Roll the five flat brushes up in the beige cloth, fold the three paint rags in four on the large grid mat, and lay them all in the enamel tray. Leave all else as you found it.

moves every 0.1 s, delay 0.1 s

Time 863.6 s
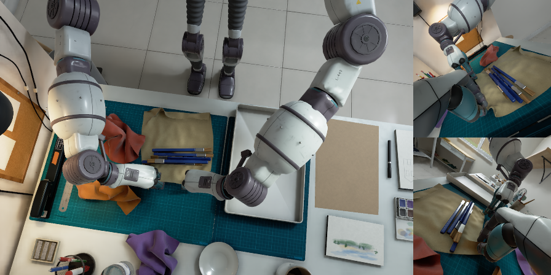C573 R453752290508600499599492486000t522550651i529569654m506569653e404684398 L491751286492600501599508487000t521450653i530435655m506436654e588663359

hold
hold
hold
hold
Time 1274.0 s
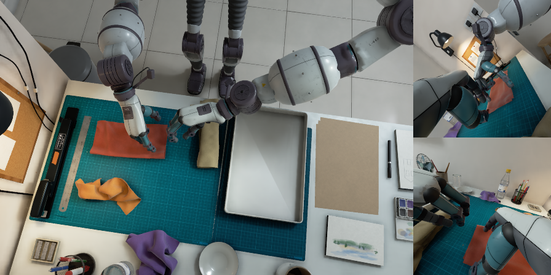C573 R455752330537593494490498401063t521501653i521615655m509554593e429730470 L477741325457583465586549510020t521461653i530422654m505420654e623661374

R500506500 L499506498497507499500
R501506500 L499507498497507499500i500499500
R501506500 L499505498497506499500
L499504500498504499500t500501500
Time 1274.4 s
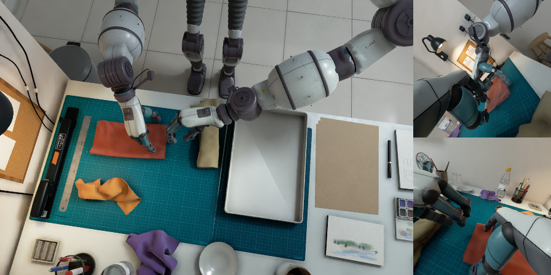C573 R454754330537593494490498401063t521501653i521615655m509554593e429730470 L476743324455582465588548499023t522463653i530420655m506420655e622665376

hold
hold
hold
R500500499t500502500i500498500
R499500498t500503500
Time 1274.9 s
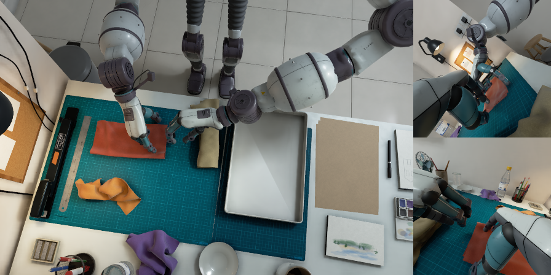C573 R454755330537593494490498401063t522501653i521615655m509554593e429730471 L476744324454582465588547495024t521464653i530420655m506420655e621667376

R499500498t500513501i501489501m500500497
R500500498t500517501i501484501m500499496
R500500498t501524499i502477499
R500501497500501500500t501526497i502476497m500500496
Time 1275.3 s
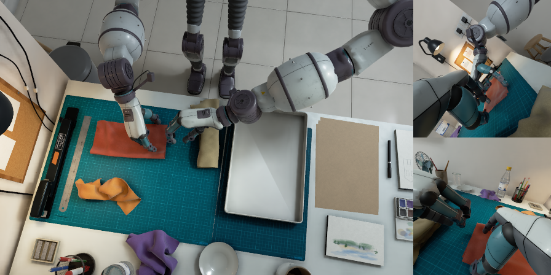C573 R454755330537593494490498401049t522510654i522605656m509554590e429730470 L476744324454582465588547495024t521464653i530420655m506420655e621667376

R500501497t501527495i502476495m500500496
R500500497t498493500i498508500m500501505 L500500499
R500500498t498481502i497519502m500500503
R500500498t498489502i498510502m500500503
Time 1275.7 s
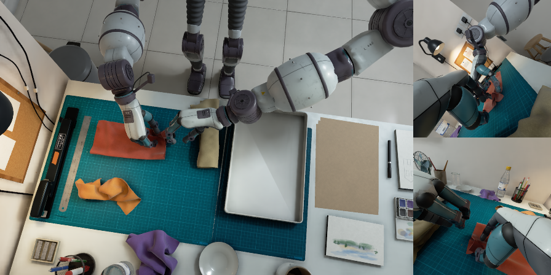C573 R454755328537593494489498401010t523536651i524581653m509554587e430730469 L476744324454582465588547495024t521464653i530420655m506420655e621667376

R500500498t500497500i500501500m500501502
R500501497t500499500i500499500
R500501497t500494500i500506500
R500500497t500498500i500501500
